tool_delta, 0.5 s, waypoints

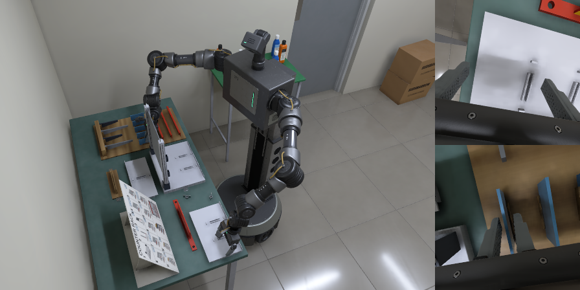R -394 1534 1536, -32 94 -13, -37 0 93, 20. L 70 1521 835, -29 96 -3, -37 -8 93, 110. Base. Camera 2428, 2 72 70, 100 -3 0

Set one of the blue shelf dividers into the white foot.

R500500500500500500480 L500500500 B500500500
